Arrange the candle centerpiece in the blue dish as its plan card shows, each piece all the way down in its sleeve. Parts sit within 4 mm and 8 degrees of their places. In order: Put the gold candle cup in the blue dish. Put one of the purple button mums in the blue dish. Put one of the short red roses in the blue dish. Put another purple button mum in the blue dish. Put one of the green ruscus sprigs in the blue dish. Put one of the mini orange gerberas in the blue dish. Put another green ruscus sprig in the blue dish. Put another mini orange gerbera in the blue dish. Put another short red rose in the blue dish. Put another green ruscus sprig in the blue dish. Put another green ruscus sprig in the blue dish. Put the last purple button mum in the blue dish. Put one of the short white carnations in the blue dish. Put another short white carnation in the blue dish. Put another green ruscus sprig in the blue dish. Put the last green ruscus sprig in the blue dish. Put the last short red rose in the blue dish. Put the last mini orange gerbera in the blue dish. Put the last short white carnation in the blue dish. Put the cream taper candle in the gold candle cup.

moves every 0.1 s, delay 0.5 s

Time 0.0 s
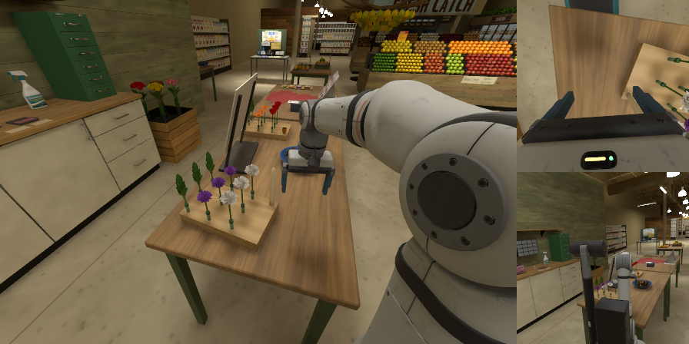C535 R534598364500600500400500508110e539520273 E505535

hold
R500498500
R500495500e500495500
R500490500e500490500
R500486500e500485500
R500482500e500482500
R500477500e500479500
R500473500e500477499
R500472500e500477499
R500475500e500477500
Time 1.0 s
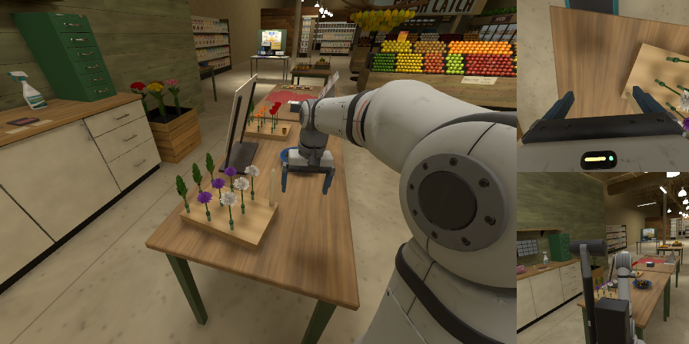C535 R534598364500600500400500508110e539520273 E505535

R500478500e500477500
R500478500e500477500
R500477499e500477500
R500476499e500477500
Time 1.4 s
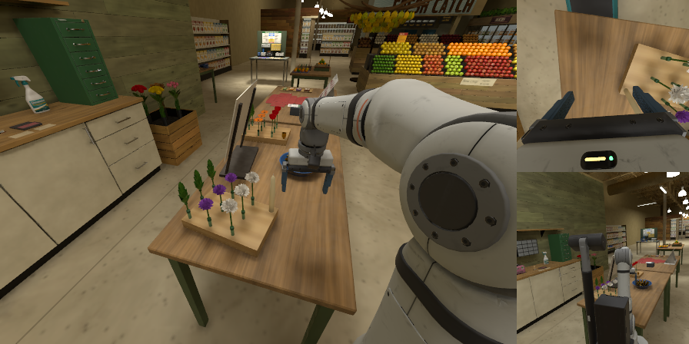C535 R534597364500600500400500508110e539520273 E505535

R500476500e500477500
R500478500e500477500
R500478500e500477500
R500478500e500477500
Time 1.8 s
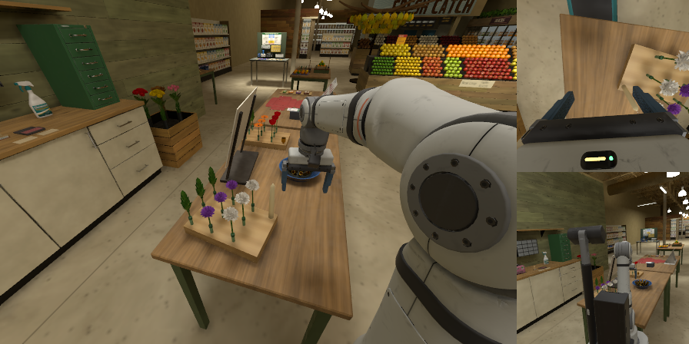C535 R534596364500600500400500508110e539520273 E505535

R500476500e500477500
R500476500e500477500
R500477500e500477500
R500478500e500477500
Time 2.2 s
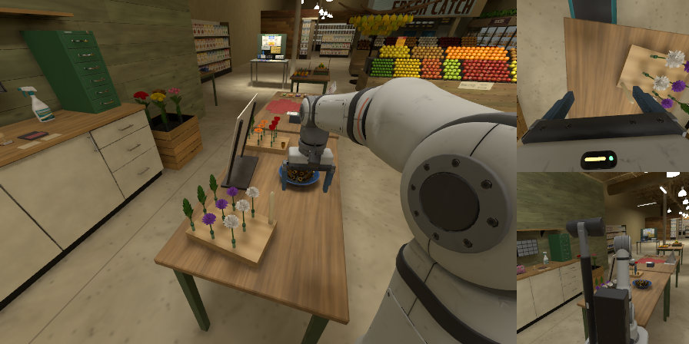C535 R534596364500600500400500508110e539520273 E505535

R500478500e500477500
R500478500e500477500
R500477500e500477500
R500476500e500477500
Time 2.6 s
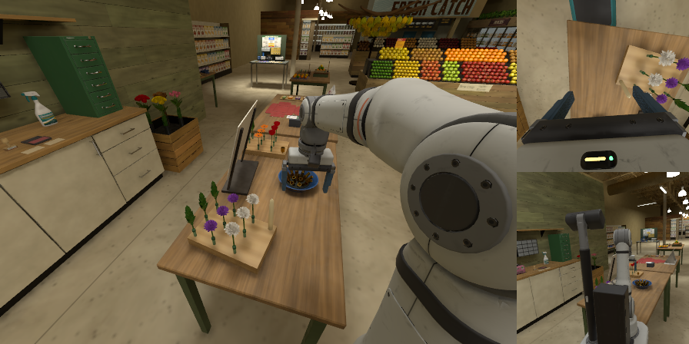C535 R534596364500600500400500508110e539520273 E505535

R500477500e500477500
R500478500e500477500
R500478500e500477500
R500478500e500477500
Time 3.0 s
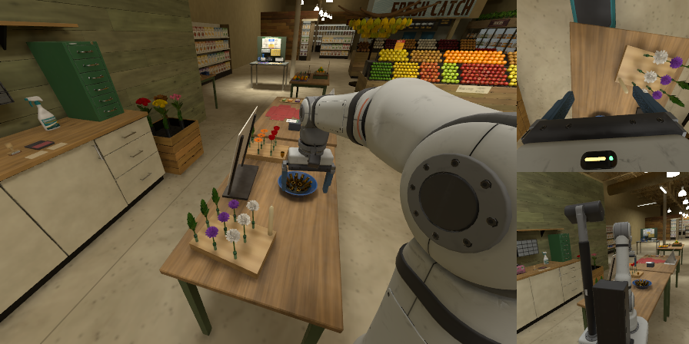C535 R534596364500600500400500508110e539520273 E505535

R500480500e500477500
R500485499e500480501
R500490500e500486501
hold
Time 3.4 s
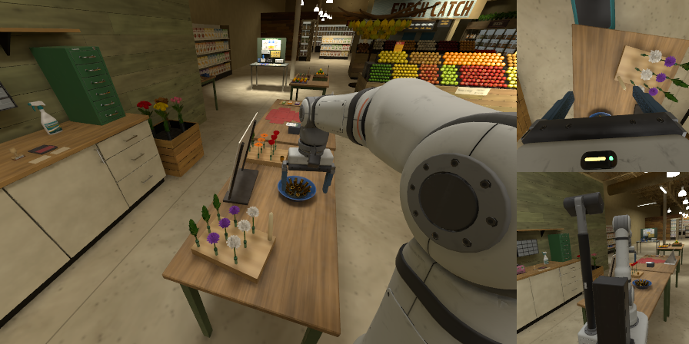C535 R534596364500600500400500508110e539519273 E505535

hold
hold
hold
hold
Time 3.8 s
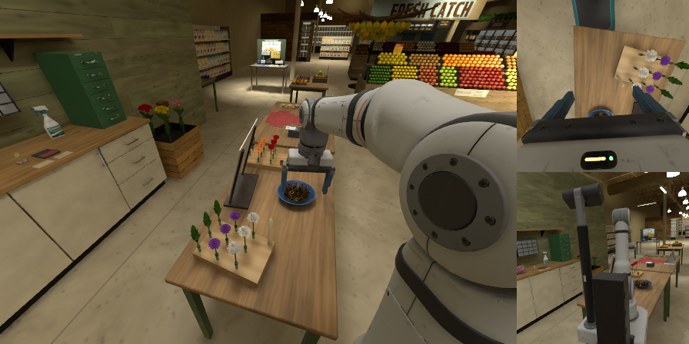C535 R534598364500600500400500508110e539520273 E505535

E508501
E526505
E551509
E580514
E607519
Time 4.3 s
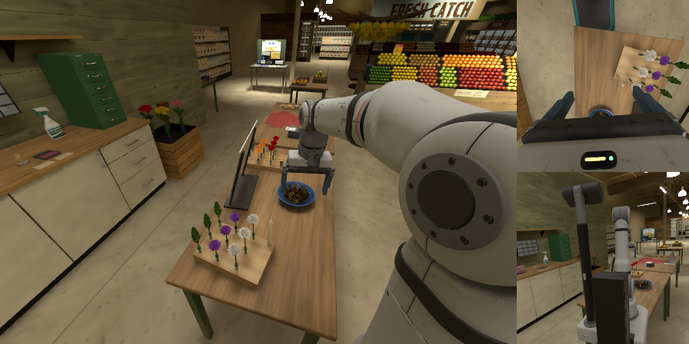C535 R534598364500600500400500508110e539520273 E505535

E632523
E653527
E669529
E680531
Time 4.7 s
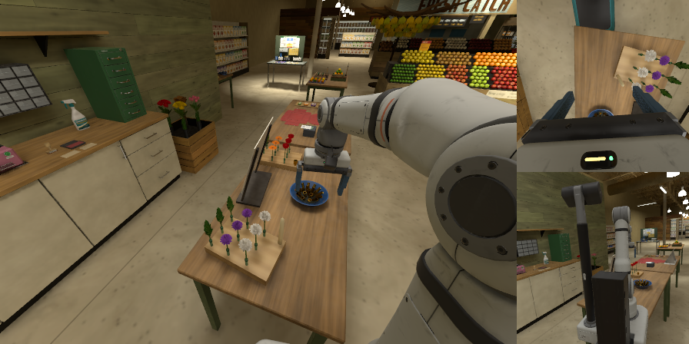C536 R549598359500600500402500519110e544520269 E511536

E686532
E686532
E679531
E667529
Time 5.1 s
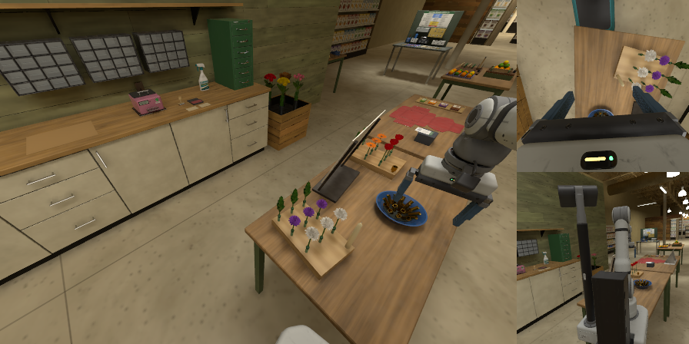C541 R608596317500600500425500566110e558518242 E542542

E650527
E629523
E603518
E574513
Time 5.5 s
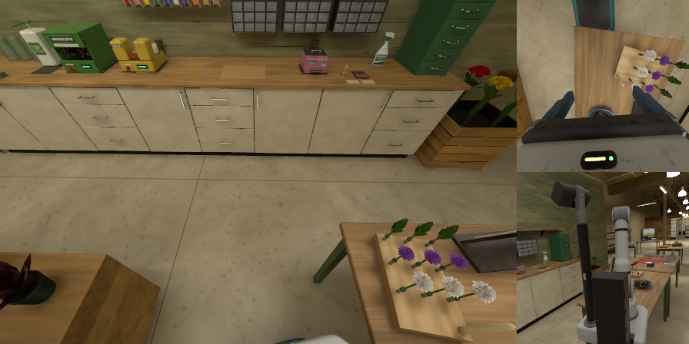C548 R639594234500600500482500598110e553516205 E579548

E544508
hold
hold
hold
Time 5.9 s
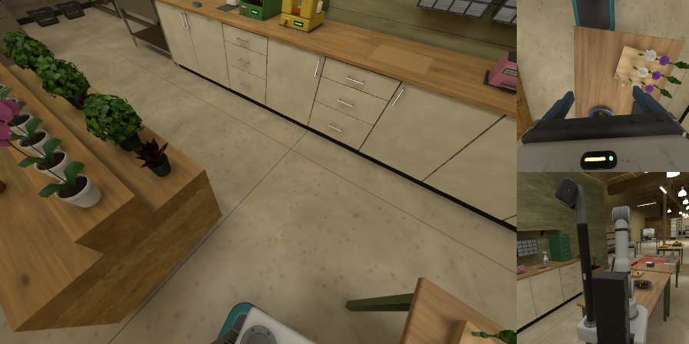C555 R607591144500600500550500587110e523513178 E620555

hold
hold
hold
hold
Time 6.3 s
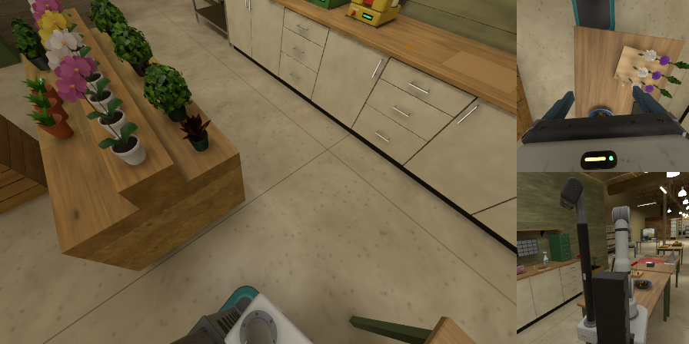C557 R587591125500600500566500575110e512513175 E631557

E490499
E472499
E448499
E421498
E395498
E371497
E351497
E334496
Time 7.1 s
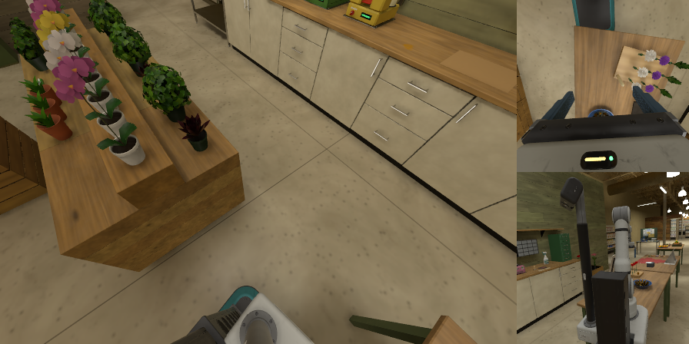C557 R590591127500600500564500577110e513513176 E630557

E321496
E312495
E309495
E310495
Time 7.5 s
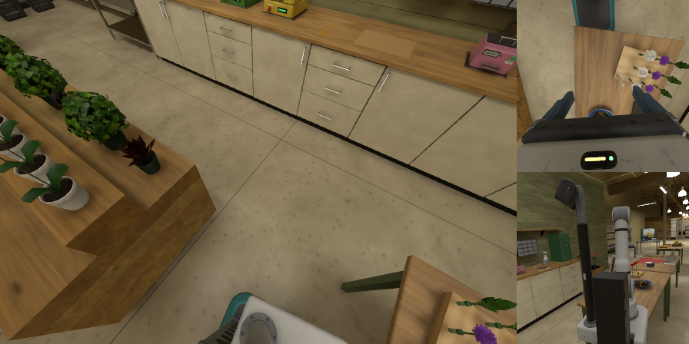C557 R622591167500600500532500595110e533513184 E609557

E316496
E326496
E340497
E359497
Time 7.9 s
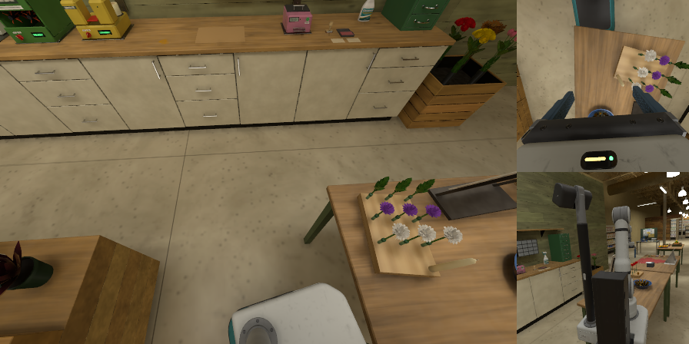C556 R638591248500600500473500596110e555513212 E574556

E381497
E407498
E434498
hold
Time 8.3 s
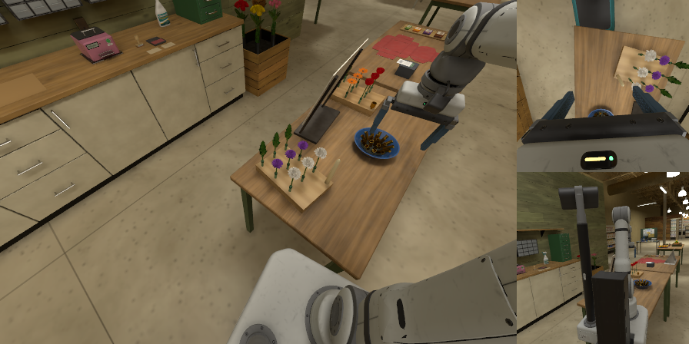C555 R578591348500600500409500542110e552513261 E525555

hold
hold
hold
hold
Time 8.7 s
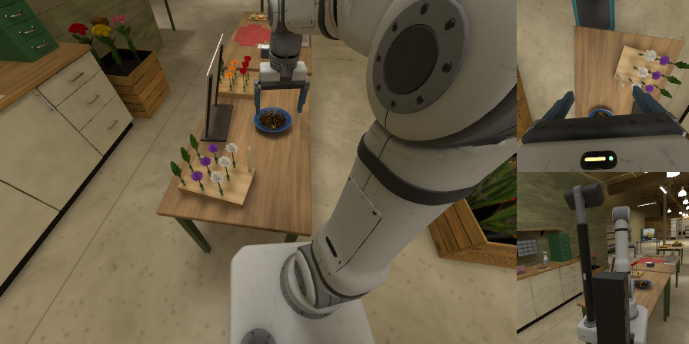C554 R508592372500600500401500490110e530514283 E494554

hold
hold
R504493501
R508486502500501500500
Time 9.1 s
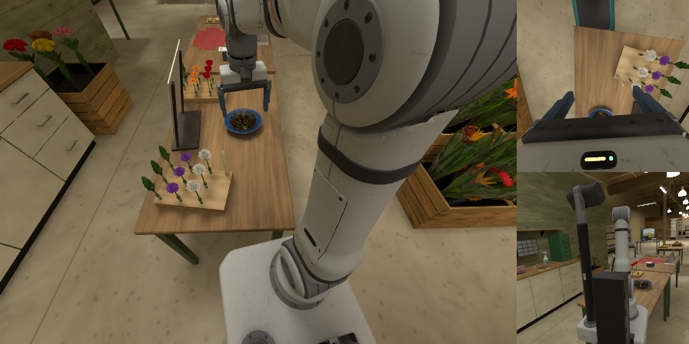C554 R490592372500600500403500477110e523514287 E486554

R515476505500502500500
R520471507500503500500
R523469509500504500500
R523472509500503500500
R518481507500502500500
R512490504
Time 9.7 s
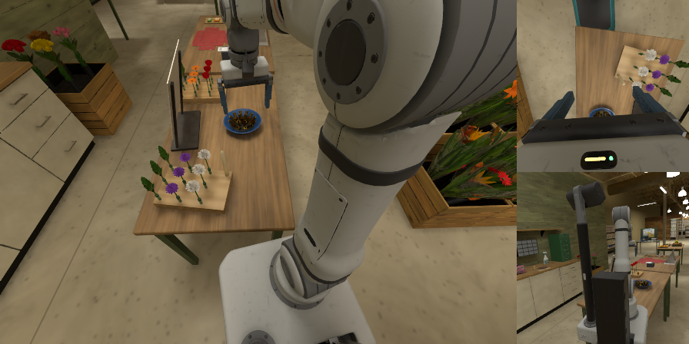C554 R492588372500600500403500477110e523514286 E486554

R505498502
R502501501
hold
hold
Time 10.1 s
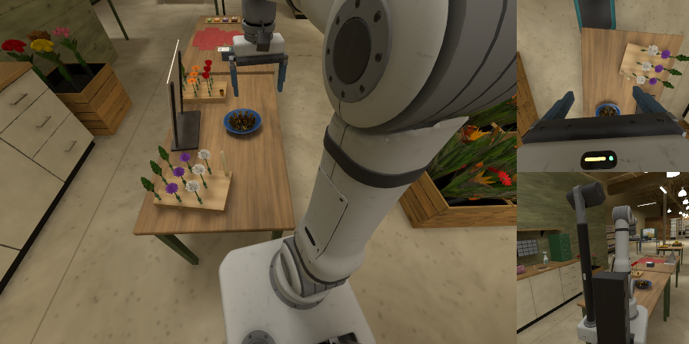C554 R501576376500600500402500482110e525513286 E486554

hold
hold
B499500504
B497500511
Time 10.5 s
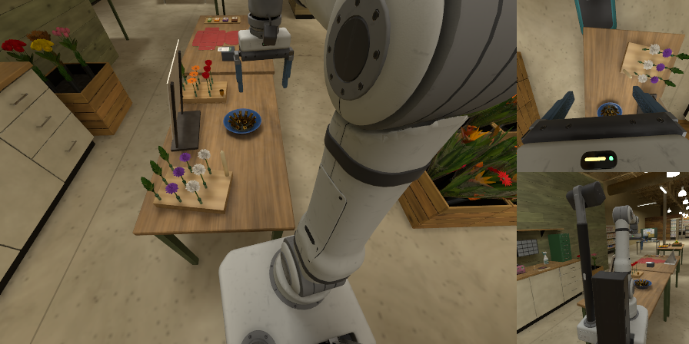C554 R503576376500600500402500482110e525513286 E486554

B495500522
R499499498 B494500535
B492500546
B490500558
R500500500 B488500569
R500500499 B486500579
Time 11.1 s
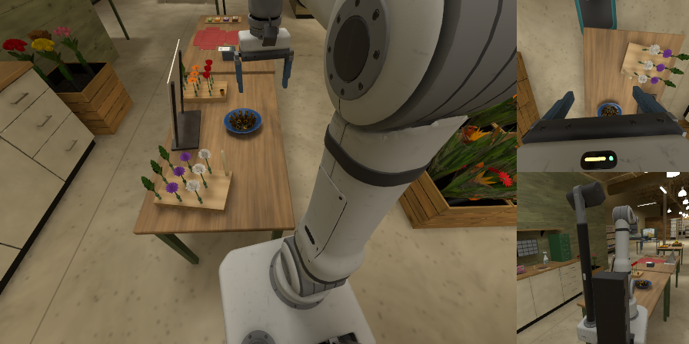C554 R503576376500600500402500482110e525514286 E486554

B485501590
R499500500 B484501601
B484501612
R499500500 B483501620
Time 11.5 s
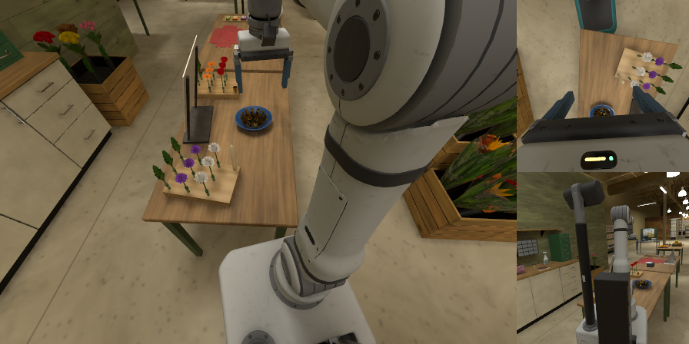C554 R503576376500600500402500482110e525514286 E486554

R499500499500499500500 B482500626
B480501630
B481503632
R497501502 B480502637
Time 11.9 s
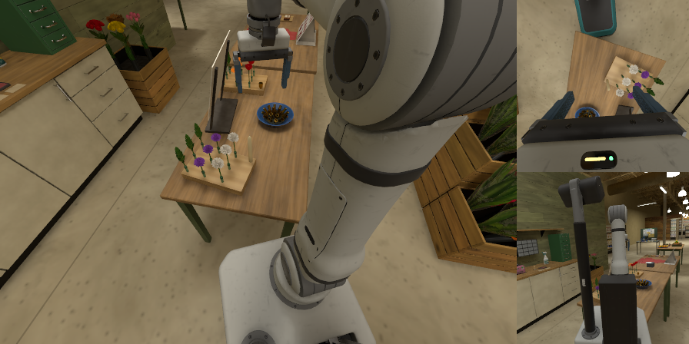C554 R502576376500600500402500482110e525514287 E486554

B479499642
B480502641
B483505634
B481502631
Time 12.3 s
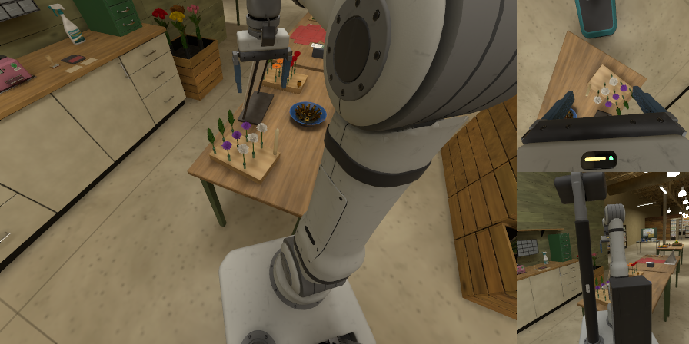C554 R502575376500600500402500481110e525514287 E486554

B480499628
B484504617
B485507608
R493504505 B483502597
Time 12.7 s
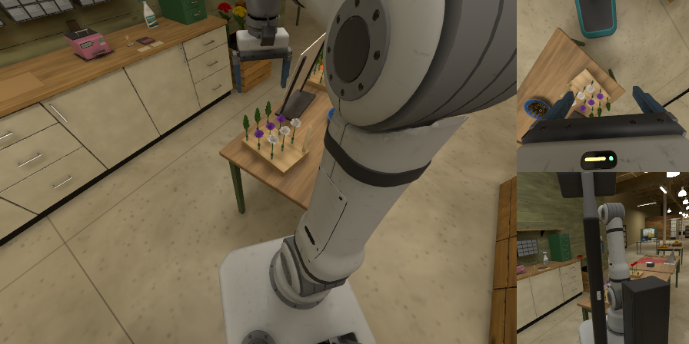C553 R502575376500600501402500481110e525514288 E486554

B484502592
B488507579
B488506571
B488503560
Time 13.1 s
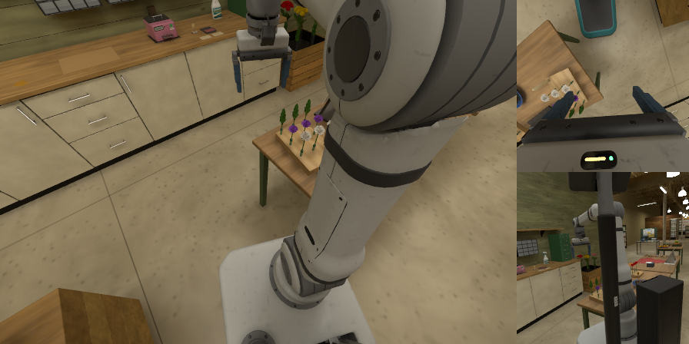C554 R502575376500600500402500481110e526513287 E486554

R509497496 B491505551
R501499500500501500500 B493507538
B495506528
R502500500
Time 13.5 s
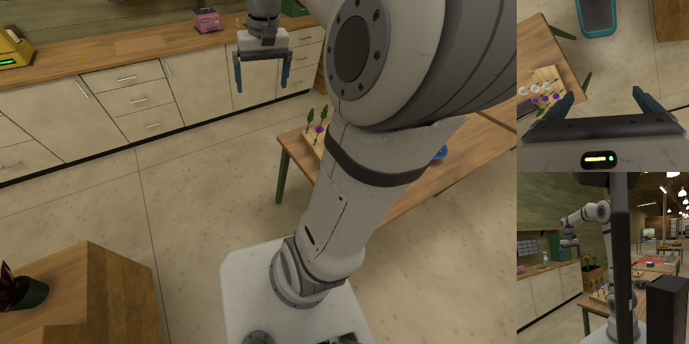C554 R502575376500600500402500481110e524514286 E486554

B501507512
R500501501 B504507508
B508507504
B511506501
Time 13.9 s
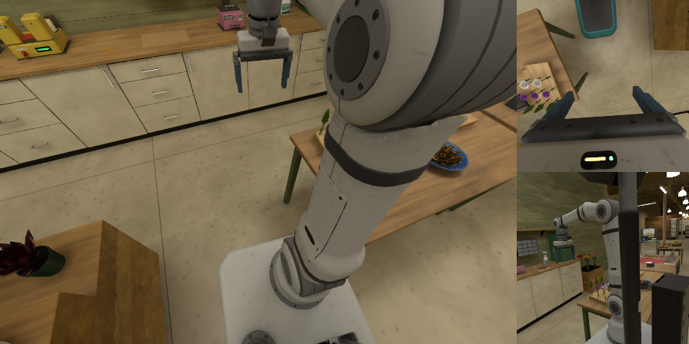C554 R503576376501600500402500482110e526513286 E486554

B515507498
B518506494
B521506492
B524506490
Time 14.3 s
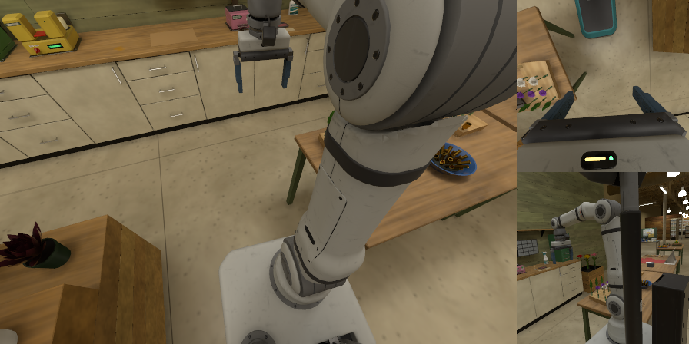C554 R503576376500600500402500482110e526513285 E486554

B527506490
B530505487
B533505485
B536504485
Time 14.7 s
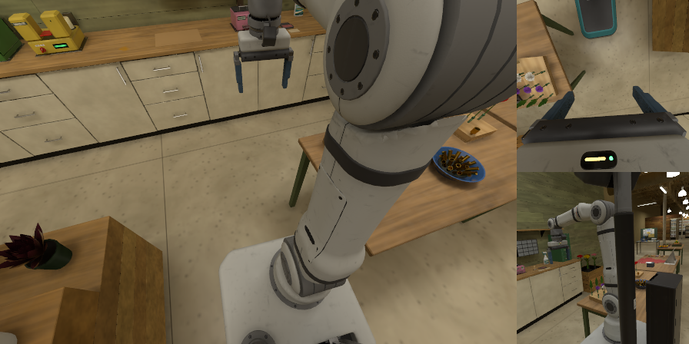C554 R503576376500600500402500482110e525513286 E486554

B539504485
B541503485
B543503485
B545502485
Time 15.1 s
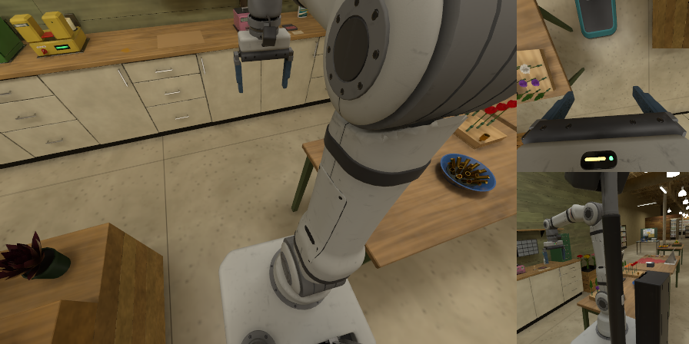C554 R503576376500600500402500482110e526513285 E486554

B547502485
B550501485
B552501485
B553500485
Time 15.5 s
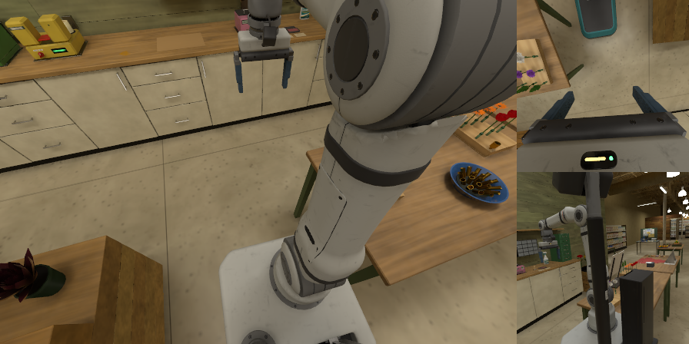C554 R503576376500600500402500482110e526513284 E486554

B554500485
B556499485
B558498485
B558498485
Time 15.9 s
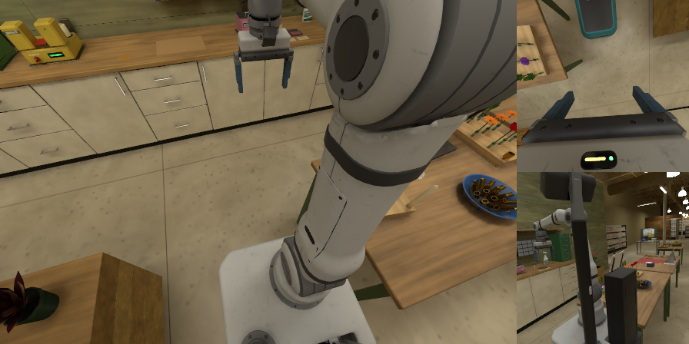C554 R503576376500600500402500482110e526513284 E486554

B559497487
B560497489
B561496491
R500500501 B561496493
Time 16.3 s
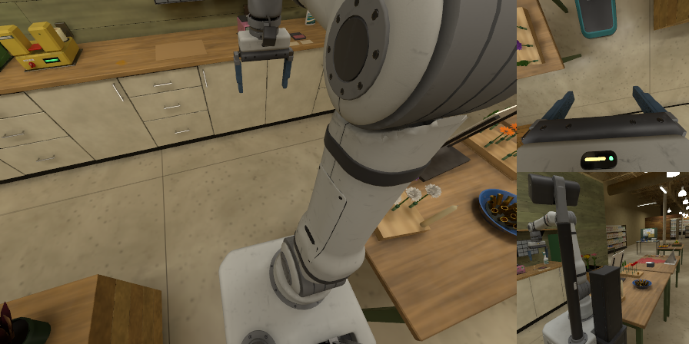C554 R503576376500600500402500482110e526514283 E486554

B561496495
B561496498
B560496501
B560497504
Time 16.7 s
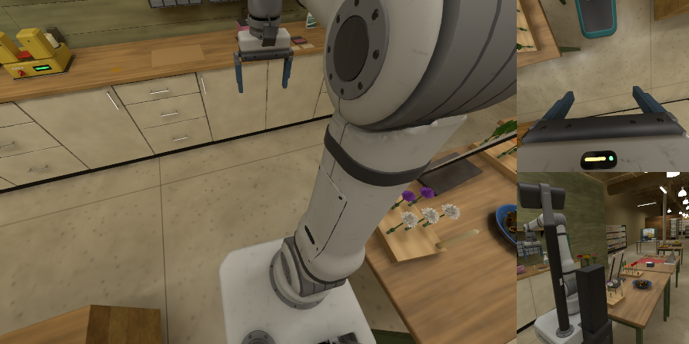C554 R503576377500600500402500482110e526514283 E486554

B560497506
B559497507
B558497507
B557498508
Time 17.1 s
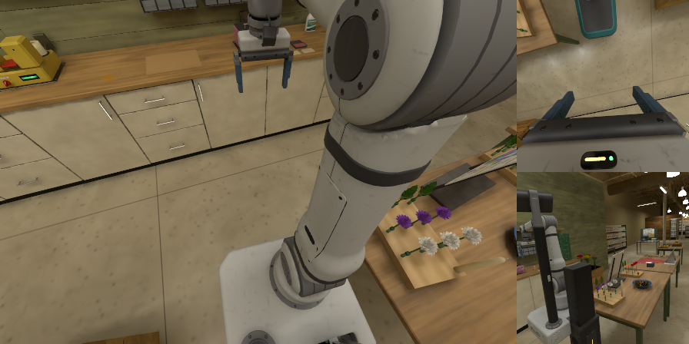C554 R503575376500600500402500482110e526514283 E486554

B556498509
B554498509
B553499509
B552499509
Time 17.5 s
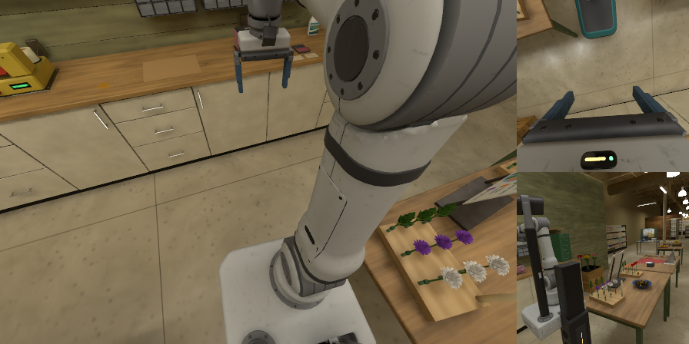C554 R503576376500600500402500482110e526514283 E486554

B550499509
B547500509
B545500510
B543500510
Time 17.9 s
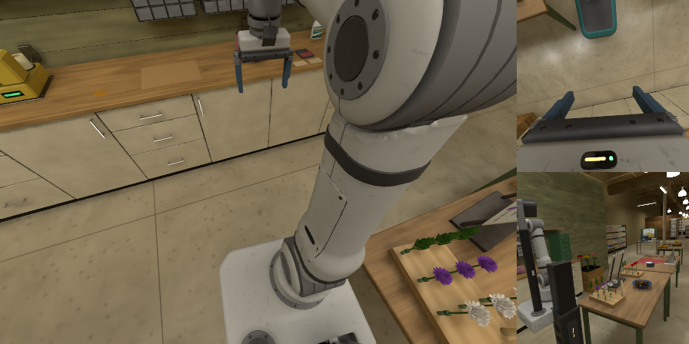C554 R503576376500600500402500482110e526513283 E486554

B541500510
B539501510
B536501510
B533501510
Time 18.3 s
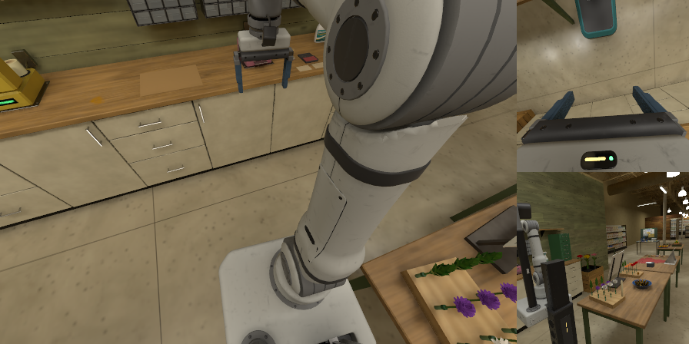C554 R503576376500600500402500482110e525513286 E486554

B530501510
B527501510
B524502510
B521502509
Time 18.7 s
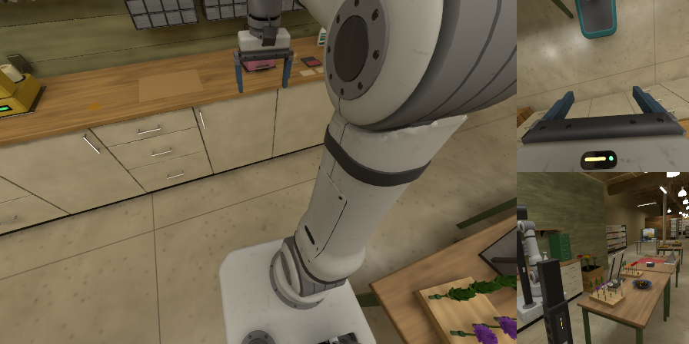C554 R503576376500600500402500482110e525513284 E486554

B518502508
B515502506
B512503505
B509503503
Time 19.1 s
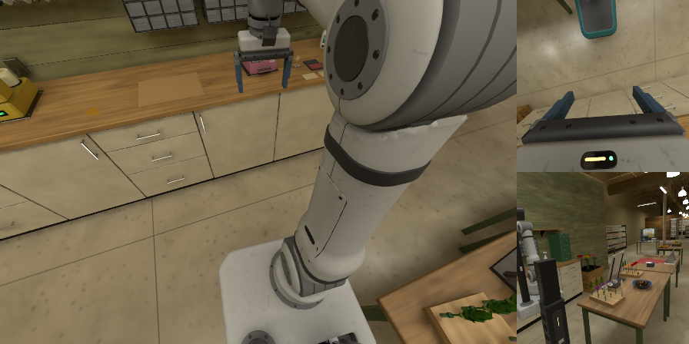C554 R503576376500600500402500482110e525514285 E486554

B506503502
hold
B501503500
B503503497
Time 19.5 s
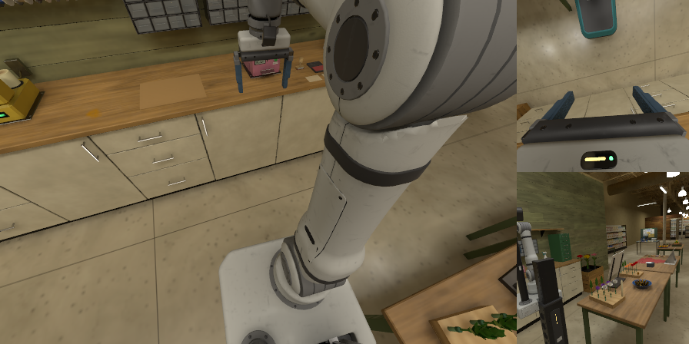C554 R503576376500600500402500482110e525514286 E486554

B505503494
B507503489
B509503483
B512503476
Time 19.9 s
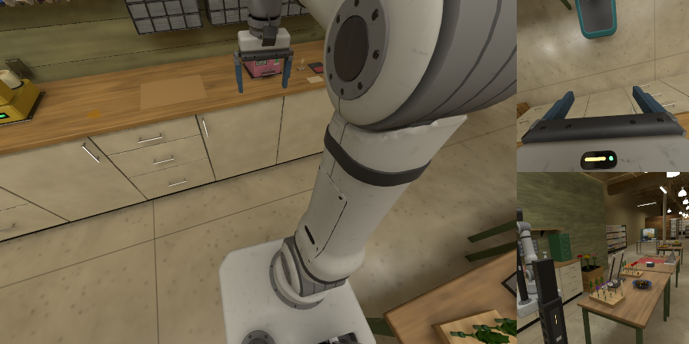C554 R503576376500600500402500482110e525513286 E486554

B514502469
B517502463
R501500501 B519502459
B521501454
